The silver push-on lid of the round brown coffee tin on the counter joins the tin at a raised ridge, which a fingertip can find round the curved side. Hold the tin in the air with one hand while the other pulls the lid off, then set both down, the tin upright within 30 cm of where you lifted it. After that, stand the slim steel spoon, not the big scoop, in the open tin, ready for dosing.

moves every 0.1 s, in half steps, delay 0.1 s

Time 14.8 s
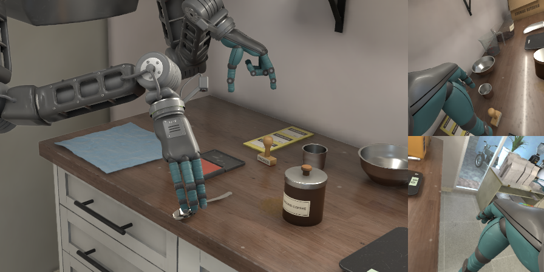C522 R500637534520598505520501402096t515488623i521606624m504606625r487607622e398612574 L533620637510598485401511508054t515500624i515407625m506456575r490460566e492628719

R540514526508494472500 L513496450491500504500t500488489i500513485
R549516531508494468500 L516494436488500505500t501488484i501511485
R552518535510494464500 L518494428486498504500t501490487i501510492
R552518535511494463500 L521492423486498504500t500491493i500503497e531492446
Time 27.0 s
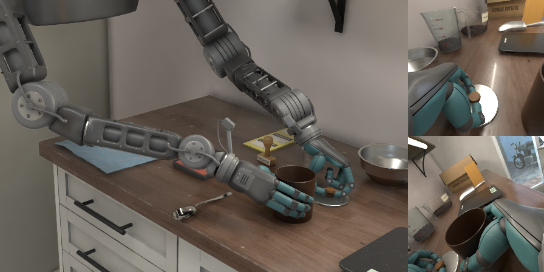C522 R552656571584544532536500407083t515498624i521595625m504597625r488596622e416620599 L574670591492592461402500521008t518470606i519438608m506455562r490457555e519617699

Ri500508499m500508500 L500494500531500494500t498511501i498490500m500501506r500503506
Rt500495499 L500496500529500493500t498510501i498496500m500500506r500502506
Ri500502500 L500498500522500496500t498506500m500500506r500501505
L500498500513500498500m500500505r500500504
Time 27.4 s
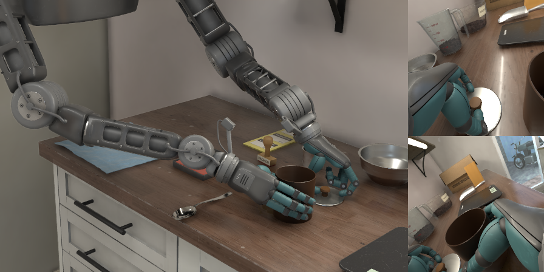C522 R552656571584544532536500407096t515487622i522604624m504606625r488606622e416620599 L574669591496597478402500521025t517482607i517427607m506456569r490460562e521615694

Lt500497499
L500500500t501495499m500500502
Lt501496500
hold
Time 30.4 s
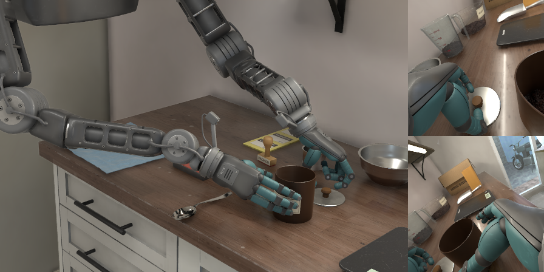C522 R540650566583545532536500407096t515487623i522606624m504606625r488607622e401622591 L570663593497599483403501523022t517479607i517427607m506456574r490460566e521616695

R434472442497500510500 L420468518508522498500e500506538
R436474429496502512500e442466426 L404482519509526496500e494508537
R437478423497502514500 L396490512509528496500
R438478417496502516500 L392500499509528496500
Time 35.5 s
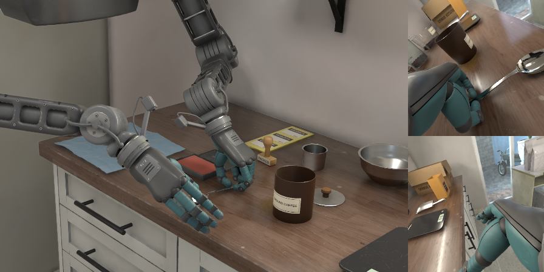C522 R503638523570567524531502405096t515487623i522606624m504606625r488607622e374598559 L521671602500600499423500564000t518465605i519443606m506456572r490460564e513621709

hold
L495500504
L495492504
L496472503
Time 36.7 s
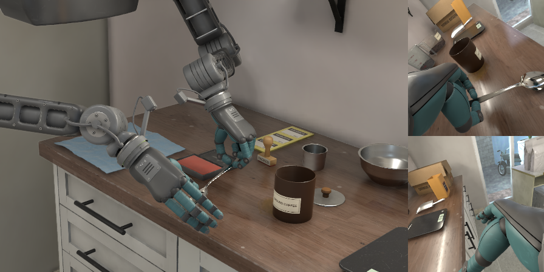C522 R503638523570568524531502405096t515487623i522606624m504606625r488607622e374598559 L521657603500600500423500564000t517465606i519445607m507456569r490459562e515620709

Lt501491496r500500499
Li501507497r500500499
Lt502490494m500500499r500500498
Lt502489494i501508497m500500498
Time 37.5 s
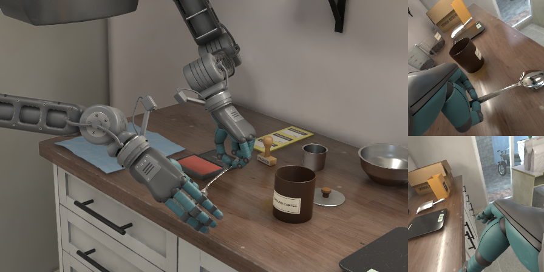C522 R503638523570568524531502405096t515487623i522606624m504606625r488607622e374598559 L521657603500600500423500564000t517465608i520446607m507456566r490458558e515620709

hold
Lt502489494i500510495m500500498r500499499
Lt502491496i499511493m500500498r500499499
Lt502490495i500510494r500499499
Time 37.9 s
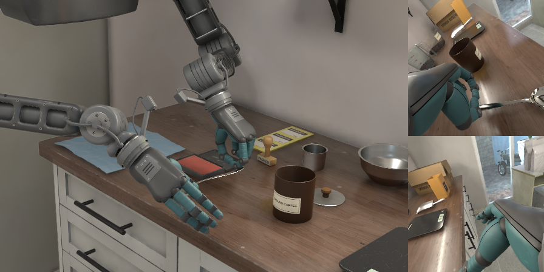C522 R503638523570568524531502405096t515487623i522606624m504606625r488607622e374598559 L521657603500600500423500564000t517458604i520449606m507455564r490457557e515620709

Lt503489494i503511493r500500499
Lm500500499
Lr500500499
Lt503488494i503512493
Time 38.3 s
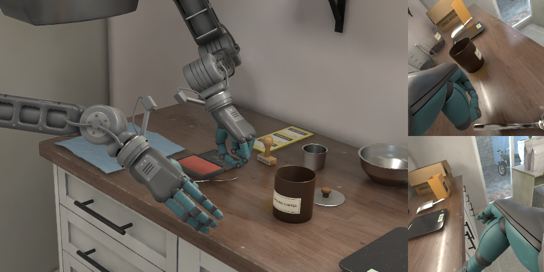C522 R503638523570568524531502405096t515487623i522606624m504606625r488607622e374598559 L521657603500600500423500564000t516459605i519449607m507455563r490457556e515620709

Lt503491495i502510494m500499499r500499498
Lt502495498i501505497m500499497r500499498
Lt501500500i500501499m500499498
Lm500501502r500501502
Lt501500500i501501499m500501505r500502504
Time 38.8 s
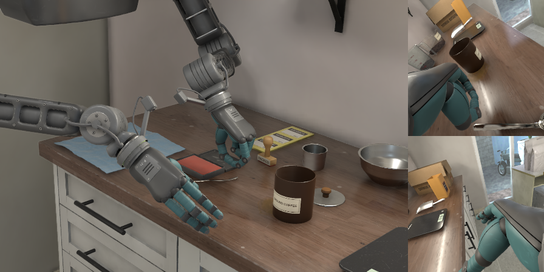C522 R503638523570568524531502405096t515487623i522606624m504606625r488607622e374598559 L521657603500600500423500564000t517459605i519448608m507455561r490456555e515620709

Li501501499m500501505r500502504
Lm500501504r500501503
hold
Lr500500502
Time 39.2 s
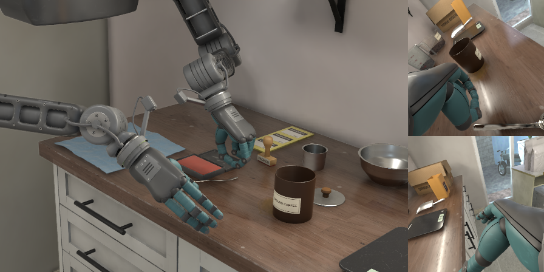C522 R503638523570568524531502405096t515487623i522606624m504606625r488607622e374598559 L521657603500600500423500564000t517460605i520448608m507456567r490458559e515620709

Lm500500501
hold
hold
hold
hold
hold
hold
hold
hold
hold
hold
hold
hold
Li500502499
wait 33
L491502500500502500500
L482506499500506500500t501501500i500499500m500500501r500501501
L468510501500510500500t500508502i499491500m500500504r500501503
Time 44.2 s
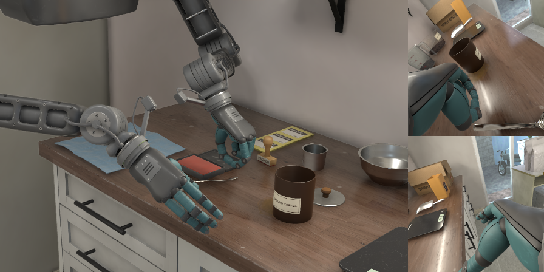C522 R503638523570567524531502405096t515487623i522606624m504606625r488607622e374598559 L519657603500600500423500564000t517460606i520448608m507456568r490458561e515620709

L458512502500512500500t500512501i498485500m500500506r500501505e497502505
L451514503500514500500t500512500i498486500
L451516503500514500500
L453518502500514500500r500500501
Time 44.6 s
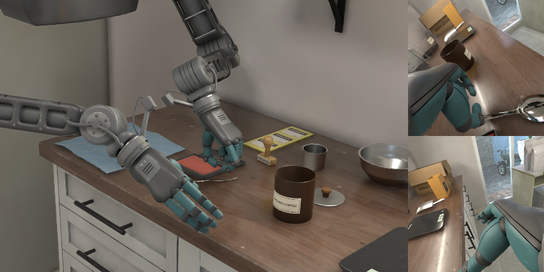C522 R503638523570568524531502405096t515487623i522606624m504606625r488607622e374598559 L511660603500600500430500571012t517472606i518433608m507456574r490460565e514621710

L462522500500512500500i499500500
L475528500
L489534499500502500500
L498530499
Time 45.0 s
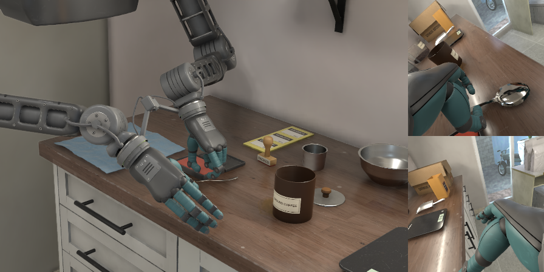C522 R503638523570568524531502405096t515487623i522606624m504606625r488607622e374598559 L504665603500600500434500576015t517474606i517432608m507456574r490460566e511622711

L504522497
L506512492
L507504488
L509498482
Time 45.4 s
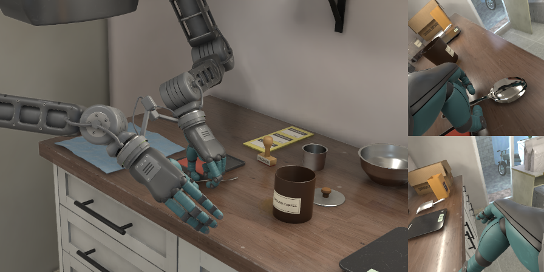C522 R503638523570568524531502405096t515487623i522606624m504606625r488607622e374598559 L504669602500600500435500576015t517474606i517432608m507456574r490460566e511622710

L509498482
L510498485
L506500492
hold
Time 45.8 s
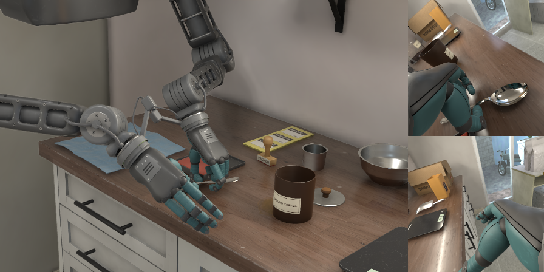C522 R503638523570568524531502405096t515487623i522606624m504606625r488607622e374598559 L506669599500600500435500576015t517474606i517432608m507456574r490460566e511622707

L501500498
hold
hold
L502500496
L504500493
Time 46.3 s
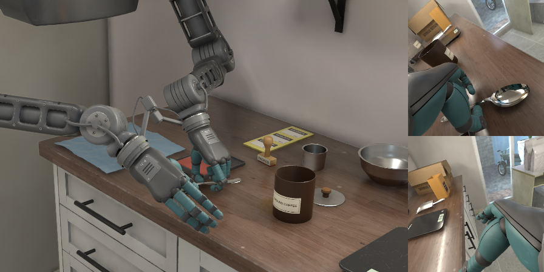C522 R503638523570568524531502405096t515487623i522606624m504606625r488607622e374598559 L507669599500600500435500576015t517474606i517432608m507456574r490460566e511622707

L507500488
L508500486
L511500492500504500500
L516500504500508500500e520490509
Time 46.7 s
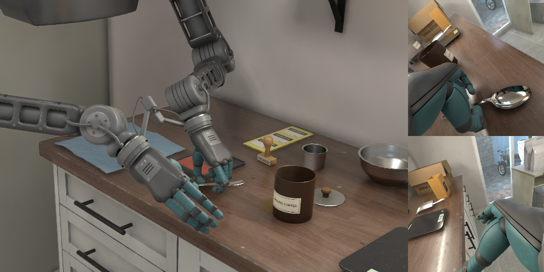C522 R503638523570568524531502405096t515487623i522606624m504606625r488607622e374598559 L508669596500600500435500576015t517474606i517432608m507456574r490460566e512622705

L528502520500514500500e532484529
L538504531500518500500e540478544
L545504538500522500500
L545504538500522500500
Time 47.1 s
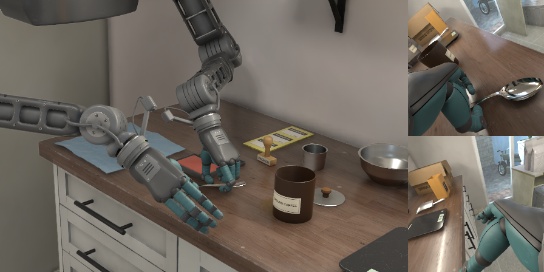C522 R503638523570568524531502405096t515487623i522606624m504606625r488607622e374598559 L514670601500600500443500582015t517474606i517432608m507456574r490460566e519618712

L536506531500520500500
L524508522500514500500
L512506511
L505504503500502500500
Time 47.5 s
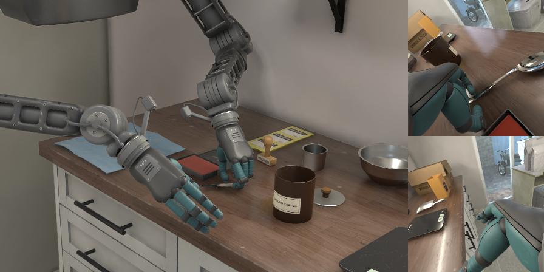C522 R503638523570567524531502405096t515487623i522606624m504606625r488607622e374598559 L521671606500600500454500589015t517474606i517432608m507456574r490460566e524614718

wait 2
L499504502
hold
L499502502
L500500500i500499501
L501496498
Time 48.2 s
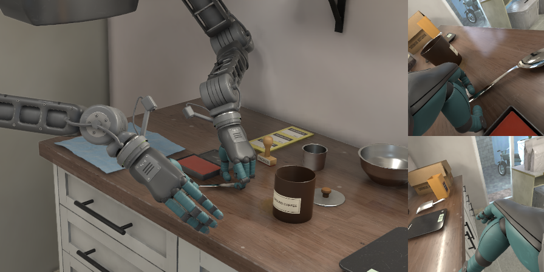C522 R503638523570568524531502405096t515487623i522606624m504606625r488607622e374598559 L521671607500600500454500589014t517474606i517433607m507456574r490460566e524614718

L504496493
L506498489
L505502491
L502506496
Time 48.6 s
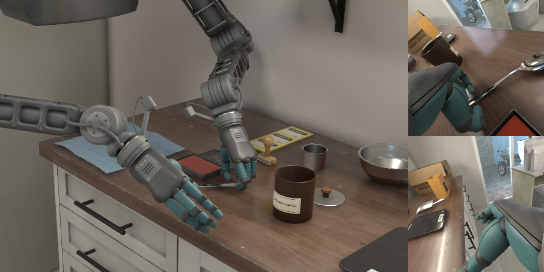C522 R503638523570568524531502405096t515487623i522606624m504606625r488607622e374598559 L522671605500600500454500589015t517474606i517432608m507456574r490460566e524614717

hold
L500504500
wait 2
L503502504509500505500t500496501i500504501
L507502504516500509500
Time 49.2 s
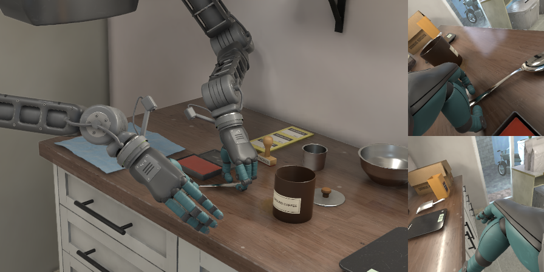C522 R503638523570568524531502405096t515487623i522606624m504606625r488607622e374598559 L522671605500600500454500589014t517474606i518433607m507456574r490460566e524614716

L505502503514500508500t500496500i500504501
L503504504t500497500i500504501
Li500504501
Lt500498500i500505501
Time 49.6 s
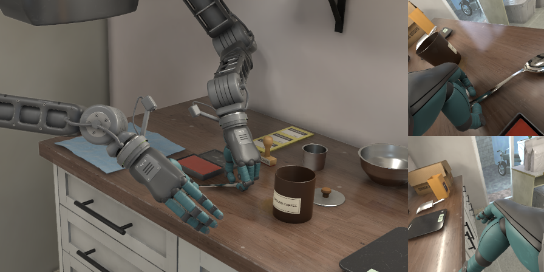C522 R503638522570568524531502405096t515487623i522606624m504606625r488607622e374598559 L523670605496600507454492589006t517469607i518439608m507456574r490460566e526613714

Lt500497499i500505500
Lt500497499i500505500
Lt500497500i500505500
Lt500501500i500501500
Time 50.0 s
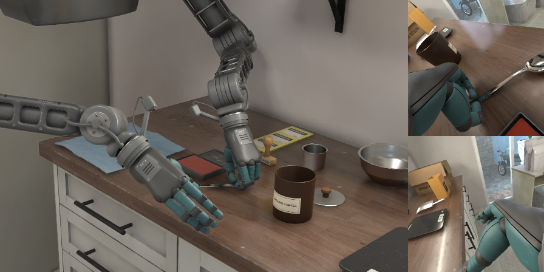C522 R503638523570567524531502405096t515487623i522606624m504606625r488607622e374598559 L523671605496600507454492589001t517466606i519444608m507456574r490460566e526613714

Lt501497498i501502498m500500499r500500499
Lm500500497r500500497
Lt500495498i500503499
Lt500496498m500500497r500500497
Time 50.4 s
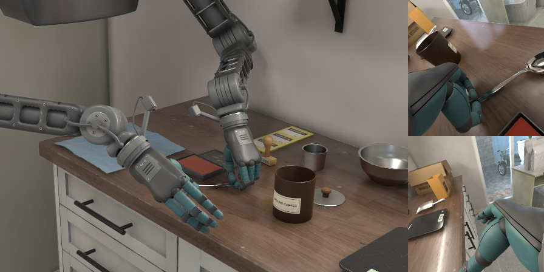C522 R503638523570567524531502405096t515487623i522606624m504606625r488607622e374598559 L523671605496600508454492589001t518466606i519444607m507456572r490460564e526613714

Lm500500497
Lr500499498
hold
hold
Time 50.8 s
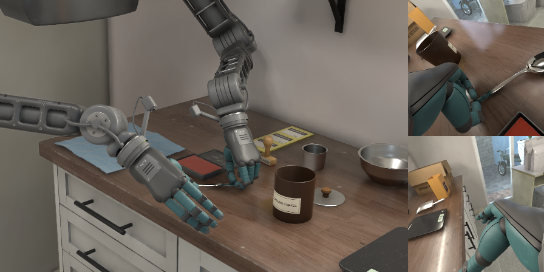C522 R503638523570567524531502405096t515487623i522606624m504606625r488607622e374598559 L523671605496600507454492589001t517466607i519444607m507456569r490459561e526613714

L499502502
L499500502
L499492502
L499482502
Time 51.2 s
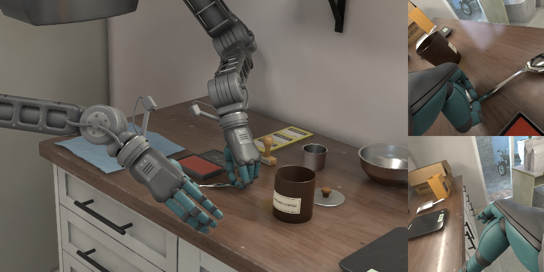C522 R503638523570568524531502405096t515487623i522606624m504606625r488607622e374598559 L523670606496600508454491589000t518464605i519446606m507456568r490459561e526613714

L500466500t500497499i500503499
L500454500t500497499i500503499m500500499r500500499
L500450500t500496499i500503499m500500498r500500498
L500454500t501495498i501504499r500499498e517486498
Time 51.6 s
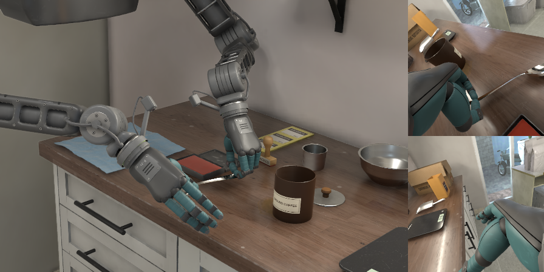C522 R503638523570567524531502405096t515487623i522606624m504606625r488607622e374598559 L523662606496600508454492589000t518461605i519449606m507456567r490459560e528611714

L500464500i501504499m500499498r500499498
L500476500t501495498i501505498m500499498r500499498
Lt501494497i501506497m500499498r500499498
Lm500500498
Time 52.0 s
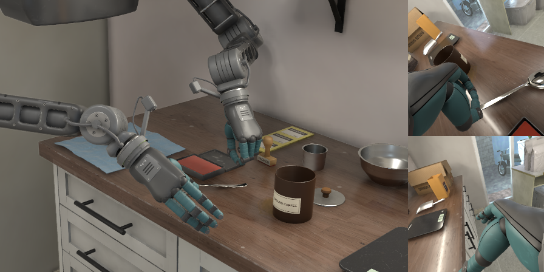C522 R503638523570568524531502405096t515487623i522606624m504606625r488607622e374598559 L523656606496600508454491589000t518461605i521450606m507455565r490457557e530610714

Lt500493497r500500499
L500500500m500500499
Lt500496499i498503499m500499498r500499498
Lt500499500i498500500m500500499r500500499
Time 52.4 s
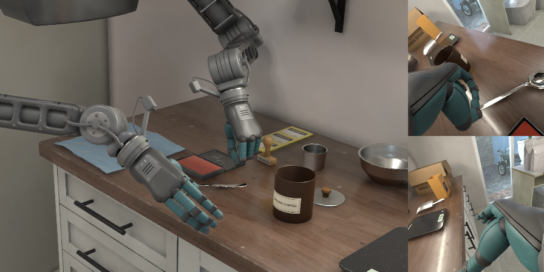C522 R503638523570568524531502405096t515487623i522606624m504606625r488607622e374598559 L523656606496600508454491589000t517460605i521450607m507455563r490457556e530610714

Li499500500m500501502r500501502
Lm500501504r500502504
Lt501499499m499501504
Lr500501502
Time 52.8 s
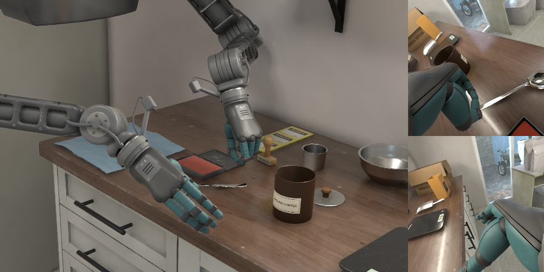C522 R503638523570568524531502405096t515487623i522606624m504606625r488607622e374598559 L523656606496600508454491589000t517461606i519449607m507456566r490458559e530610714

Lm500500502
Lr500500501
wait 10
Lt500498499i500502499
Lt500498500
L498504499498502499500t500502501i499496500m500500502r500501502
L496512495496504498500t500508501i498489501r500501505
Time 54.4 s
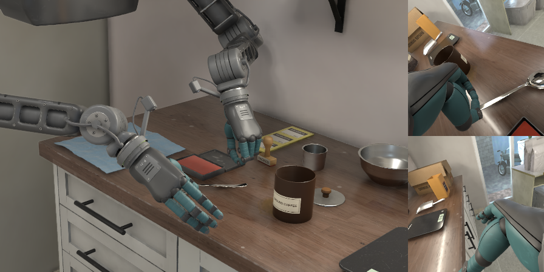C522 R503638523570568524531502405096t515487623i522606624m504606625r488607622e374598559 L523656606496600507455492589000t517461606i519448607m507456568r490459561e530610714

L494520494495508497500t500511500i498485500m500500502r500501505
L491524491495510497500t500509500m500500502
L491528491493512496500m500500502
L491528491492512498500m499500504r500500501
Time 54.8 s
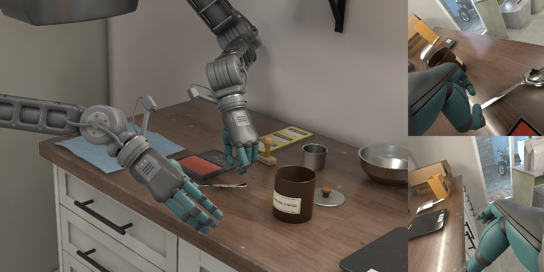C522 R503638523570568524531502405096t515487623i522606624m504606625r488607622e374598559 L521661604499600503461496592012t517472606i517434607m507456571r490460565e528611715

L494528494494508499500
L496528495496506498500m500500502
L496530498
L498526499
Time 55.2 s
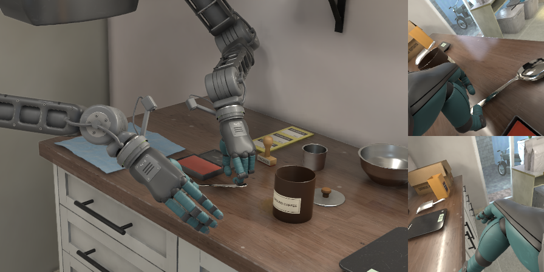C522 R503638523570568524531502405096t515487623i522606624m504606625r488607622e374598559 L520667603500600501465499594013t518473606i517433607m506456574r490460566e527612715

L500522500
L500516500
L500512500
hold
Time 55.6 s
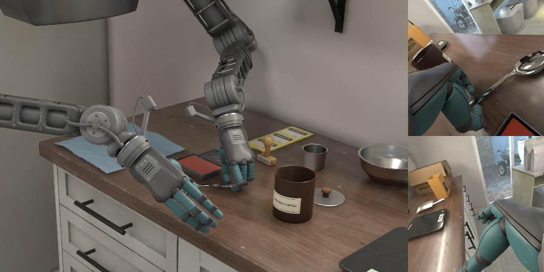C522 R503638523570568524531502405096t515487623i522606624m504606625r488607622e374598559 L520671603500600500465500594013t518473606i517433607m506456574r490460566e526613715

L502504501i500500501
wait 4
Lt500498500i500501501
Lt500495500i500504501
hold
Li500505500
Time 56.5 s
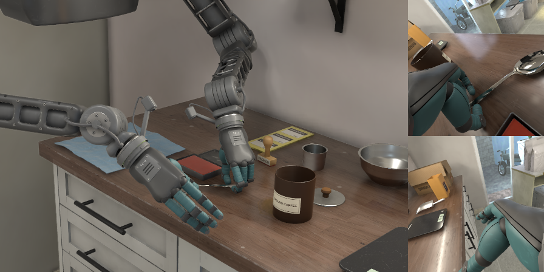C522 R503638522570568524531502405096t515487623i522606624m504606625r488607622e374598559 L521671602500600500465500594008t518470606i518436607m506456574r490460566e526613715

Lt500498500i501505500
hold
Lt500503500i500504501
Li500504501
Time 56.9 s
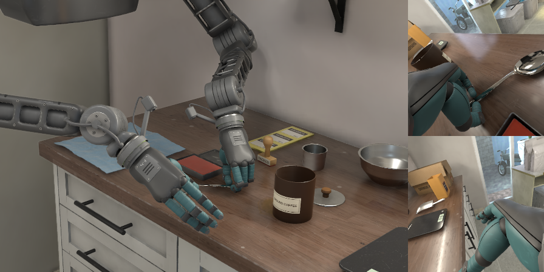C522 R503638523570567524531502405096t515487623i522606624m504606625r488607622e374598559 L521671602500600500465500594003t518467606i519441607m506456574r490460566e526613715

Li500504500
L498504504i501505500
Li501504500
Lt500499500i500500501
